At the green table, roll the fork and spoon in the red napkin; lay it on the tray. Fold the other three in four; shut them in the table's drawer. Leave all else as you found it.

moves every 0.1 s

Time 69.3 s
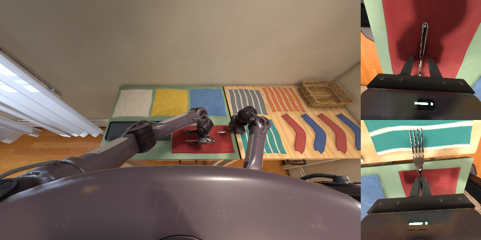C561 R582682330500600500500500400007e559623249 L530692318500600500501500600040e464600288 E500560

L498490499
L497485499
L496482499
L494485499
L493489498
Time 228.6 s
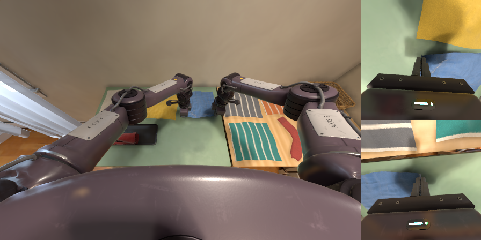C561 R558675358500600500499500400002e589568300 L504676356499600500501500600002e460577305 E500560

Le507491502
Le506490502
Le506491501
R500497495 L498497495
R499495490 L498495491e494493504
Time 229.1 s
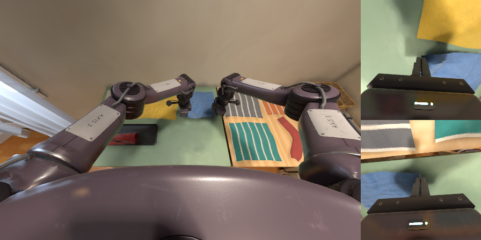C561 R558675356500600500499500400002e589568300 L504675355500600500501500600002e460572306 E500560

R499492485 L498492485
R500489480 L498489481
R500488476 L498488479500500499500
R500489475e515493491 L499489477
R500490475e514493491 L499489477
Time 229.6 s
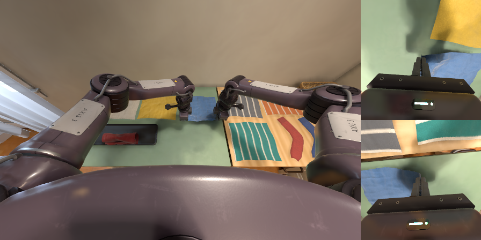C561 R559670345500600500499500400002e599565295 L504670345500600501501499600002e448568310 E500560

R499491475501500500500e514493491 L499490477500500500500
R499491473e515494489 L499490475501500500500
R499490472502500500500e516497486 L499490473502500500500
R499490471503500500500 L499490471503500500500
R499490470503500500500 L499491470503500500500
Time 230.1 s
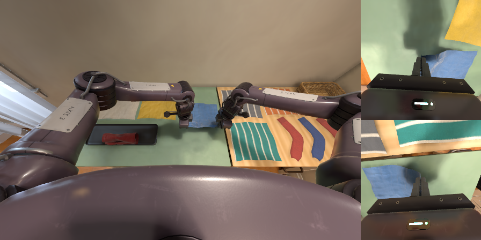C561 R558665330500600505499505400002e609562287 L504665331500600505501495600002e439566311 E500560

R499490470503500500500 L499491469503500500500
R499490469503500500500 L499491469503500500500
R499491469504500499500 L499491469504500500500
R499491470504500499500 L499491469504500500500e498496501
R499492471503500500500 L499492470503500500500e502489503
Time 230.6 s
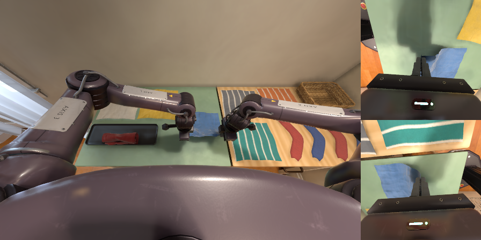C561 R558660314500599512499512401002e617560276 L504660315500599512501488599002e435565311 E500560

R500493472502499500500 L499493472502500500500e507487503
R500494474502499500500 L499494474501500500500e509489502
R499495476 L499494475501500500500e511488502
R498495477 L499495476e509491502
R499496477 L499496477
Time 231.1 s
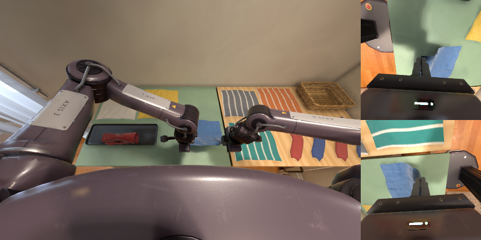C561 R558657301500599514499514401002e622559268 L504657301500599514501486599002e439558312 E500560

R499496477 L499496478e510496500
R499496478 L499497478e513489501
R499497480 L499497479e512493500
R499498481 L499497481e508498500
R499498486 L499498486e506499500
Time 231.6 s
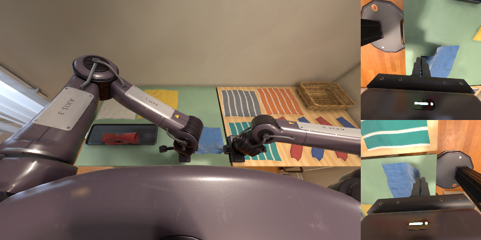C560 R558656290500599514499514401002e624559263 L503655290500599514501486599002e445556313 E500560

R499498491 L499499491e507495500
R499499498499500500500 L499500498499500500500
R499500504498501500500 L499500504498500500500
R499500511496500500500 L499500511496500500500
R499500515495500500500 L499501515495500500500
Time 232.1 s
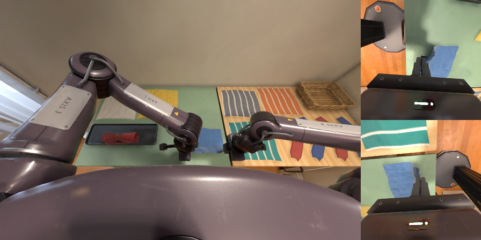C560 R558655292500600509499509400002e624559264 L503655293500600509501491600002e444554313 E500560

R499501516494500499500e493499519 L499501516494500500500
R499501516494500499500e491499520 L499501516494500500500
R499500513495500500500e494498514 L499500513495500499500
R499500509497500500500 L499500508497500499500
L500500503
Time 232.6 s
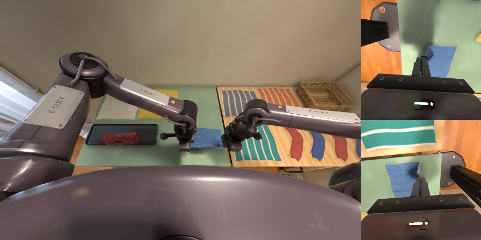C561 R558657299500600500499500400002e620558272 L504656299501600501501499600002e439554312 E500560

R499499500 L500500500500500500500
L499499499
hold
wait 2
L499500500
R499500499 L500501501
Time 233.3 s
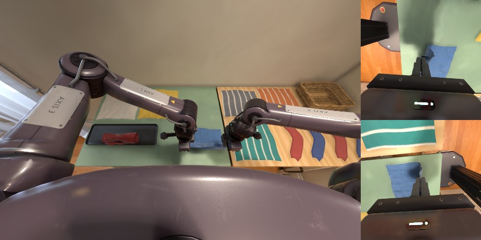C561 R558656299500600500499500400002e620558272 L504656300500600501501499600002e439554313 E500560

hold
R499500499
hold
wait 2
Le504491501
Le508484501
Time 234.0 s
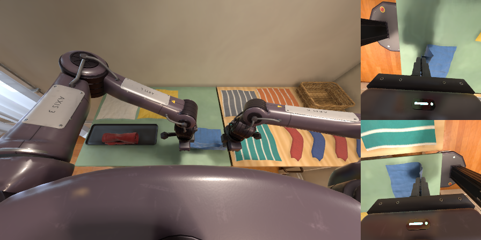C561 R558656299500600500499500400002e620558273 L504656300501600501501499600002e440552313 E500560

R500499500 L499499499e509483500
R499500504499500500500 L499500504498500500500e503494500
R499502509497500500500 L499502510497500500500e498504501
R498503518495500500500 L498504519495500500500
R498505524494500500500 L498506526494500500500
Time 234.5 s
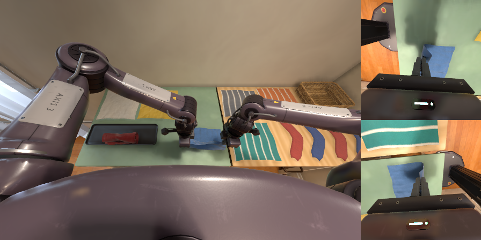C560 R558658304500600496499496400002e617559277 L504658305500600496501504600002e441549313 E500560

R499507526493500500500 L498507529493500500500
R499507525493500500500 L499507528493500500500
R499508522493500500500 L499509524493500500500
R499511518493500500500 L499511521493500499500
R499514516492500500500e475504524 L499513521492500499500
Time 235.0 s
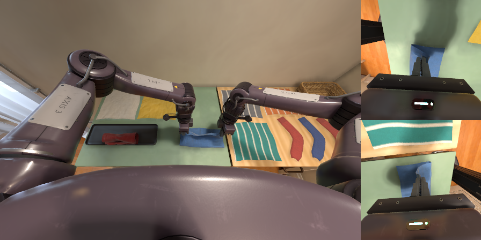C561 R558663317500598482499482402002e608562287 L504663320500598482501518598002e444554312 E500560

R499516516492500500500e471499527 L499516520492500500500
R498516516493500500500 L499517518493500500500
R499516513494500500500e472507520 L499517515494500500500
R499516509495500500500e473505517 L499516512495500500500
R500514509496500500500e475507513 L499515509496500500500
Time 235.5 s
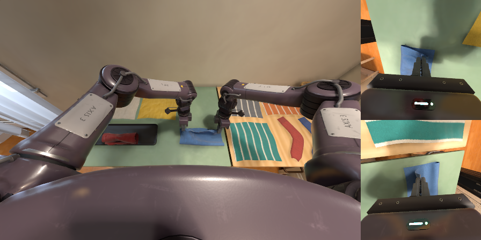C561 R558672325499595468499468405002e594563298 L504673329500595468501532595002e457563309 E500560

R500514508497500499500e475511512 L499515507497500500500
R499515506497500499500 L498515506497500500500e531528483
R498512504498500500500 L498512504498500500500e529525484
R499508503499500500500 L499507502499500500500e521515487
R500503501499500500500 L499502500e512507493
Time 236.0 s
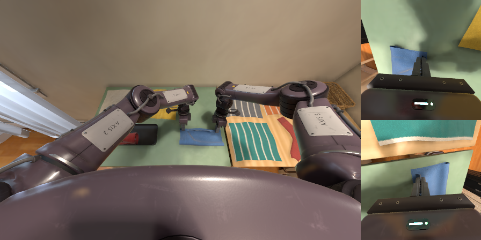C561 R558680329500593463499463407002e584568302 L504680333500593463501537593002e470573302 E500560

Le506503497
hold
hold
hold
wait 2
L497497496
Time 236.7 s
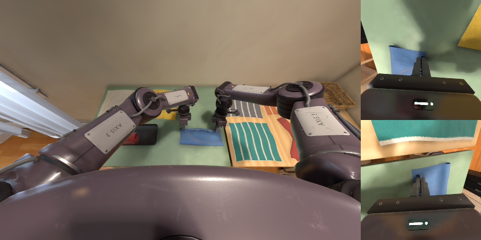C561 R558680329500593463499463407002e583569303 L504681334500593463501537593002e471574302 E500560

L497497495
hold
hold
R500499498
R500498497
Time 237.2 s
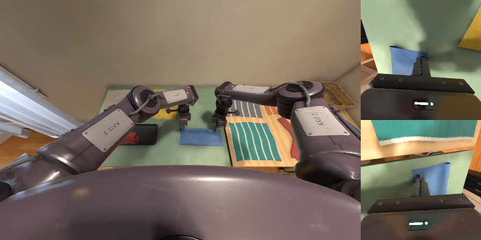C561 R558680329500593463499463407002e584569303 L504680333500593463501537593002e469573303 E500560

R500496493501500500500 L497498492
R499493488502500500500 L497494487501499500500
R499489481503500500500 L497488481503499500500
R500484475505500500500 L498483476505500500500
R500481470506500500500 L499480472506501500500
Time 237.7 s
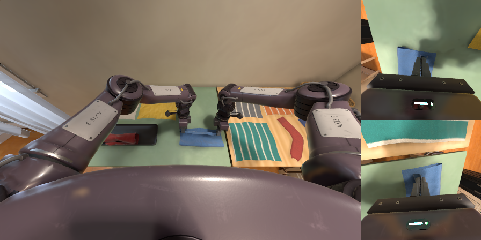C561 R558676322499595468499468405002e595565297 L503676326500595468500532595002e455567309 E500560

R500479468507500500500 L500479469507501500500
R500479470507500500500 L500479470507500500500
R499480473507500500500 L499480472507500500500
R499481475508500500500 L498480473508500500500e484487502
R499479477509500500500 L499479473509500500500e489485502
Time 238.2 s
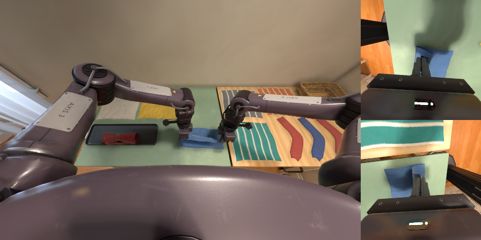C561 R558665307500598483499483402002e611558285 L503665311500598483501517598002e440560312 E500560

R499478477510500500500 L499479474510500500500
R499479479510499499500 L499479476510500500500
R499483484508499499500 L499483481509501500500
R499489490506500500500e507494489 L499489488506501500500
R499497498 L499497497
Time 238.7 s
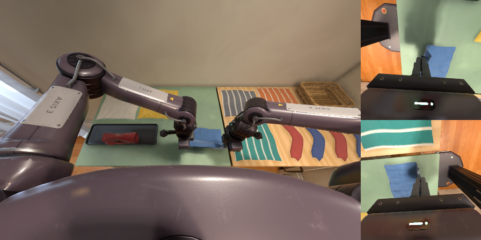C560 R558655298500600499499499400002e620554274 L503655301500600500501500600002e437554313 E500560

R499503504499500500500 L499503504498500500500
R499508508496500500500 L499508510496500500500
R499510510495500500500 L499511514495500500500
R499511511495500500500 L499512515495500500500
R499511512495500500500 L499512515495500500500
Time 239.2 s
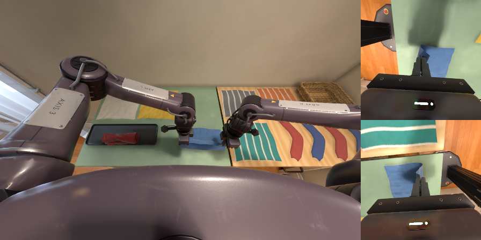C561 R558660302500600493499493400002e616556279 L503660307500600492501508600002e438557312 E500560

R499511512495500500500 L499511514495500499500
R499511512494500500500 L499511513494500499500
R499512512494500500500 L499511513494500500500
R500512513494500500500 L500512513494500500500
R500512513494500500500 L499512513494500500500
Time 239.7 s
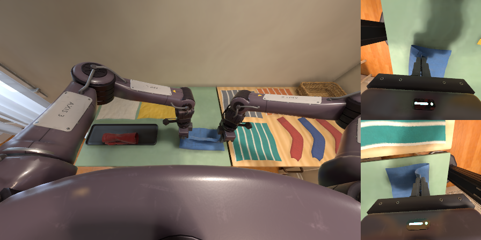C561 R558667310499598481499481402002e609559287 L503666315500598481501519598002e441561312 E500560

R499512513494500500500 L499512513494500500500
R499511514494500500500 L499512513494500500500
R499511513495500500500 L499512512495500500500
R499512513495500499500 L499512513495500500500
R499513514495500499500 L499513514495500500500
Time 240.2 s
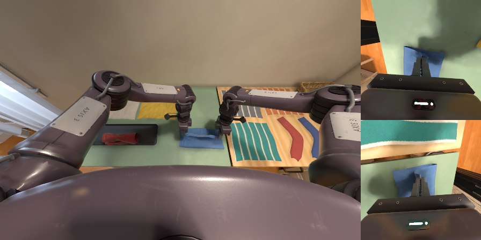C561 R558673317499596471499471404002e599564295 L503673322500596471501529596002e450566310 E500560

R499513515496500500500 L499514515496500500500
R500513515496500500500 L499513514496500500500
R500509511497500500500 L499509511497500500500
R499506506 L499505507
R499502503 L499502502
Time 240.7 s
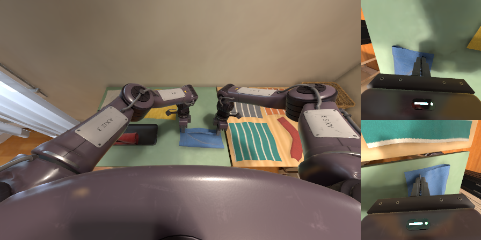C561 R558680325499593463499463407002e589569300 L503680330500593463501537593002e465573304 E500560

hold
R499499499499500500500
hold
hold
R500499498500500500516 L498499498499500500516
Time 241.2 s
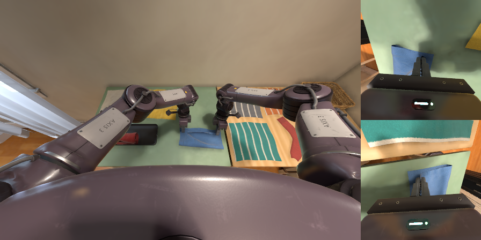C561 R558680325499593463499463407002e588569301 L504680330500593463501537593002e466573304 E500560

hold
L499498497
hold
hold
hold
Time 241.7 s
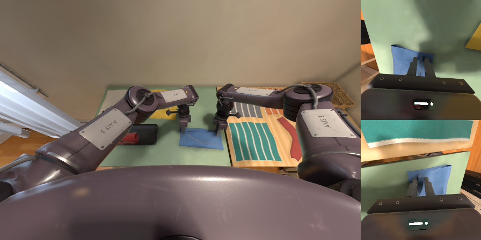C561 R558680325499593463499463407018e588569301 L504680330499593462501538593018e467574304 E500560

R499499499
R499499501501500499500 L498498499501500500500
R499499504502500499500 L498498502503500500500
R499498508504500500500e497496503 L498498505504500500500
R499497511505500500500 L498498507505499500500
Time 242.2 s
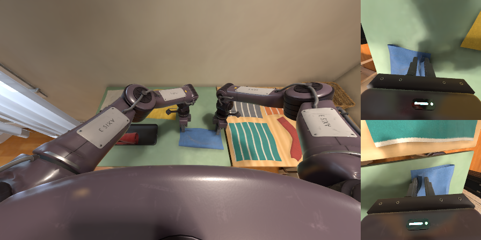C561 R558680328500594467499467406018e587568301 L504680333499594467501533594018e466573304 E500560

R500497511506500500500 L498498508505499500500
R500497510506500500500 L498497508506500500500
R499495509507500500500 L498495507507501500500
R499492508508500500500 L497492506508500500500
R499488508510500500500 L496489506509500499500
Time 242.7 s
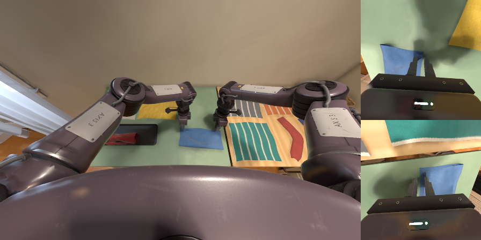C561 R558678334500598480499480402018e591565299 L503678338499598479501521598018e459569307 E500560

R499486507510500500500 L495486506510500499500
R499487505508500500500 L494486505509500500500
R499489504507500500503 L493488504507500500503
R498492501505498500500 L491490503505500500500
R497494499503496500507 L487491502503500500506
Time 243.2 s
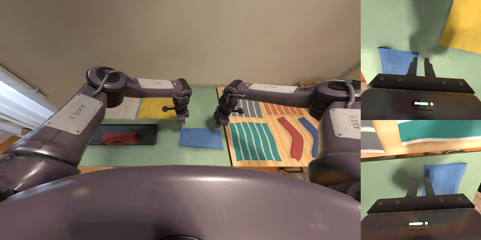C561 R558672337500600493501493400018e599561296 L499671341500600493501507600018e447563311 E500560

R494495497502494500500 L482491501502500500500
R491495495502491500510 L477492501502500500505e480490501
R489495493502488501500 L473492501502500500500e479489501
R488495492502486501513 L470492500502500500503
R487495492502485501500 L468492500
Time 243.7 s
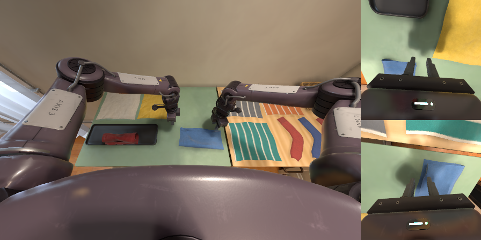C561 R553670334500600497522497403031e600559295 L486667342500600497501503600030e434557312 E500560

R487496491502484500504 L467493500501500500500
R487497491502483500500 L466493501502500500500
R486497491501484500503e493494506 L467493501501500500505
R486496492501485500500 L469494500501500500500
R488497493501486500504 L471495500501500500503e481493494
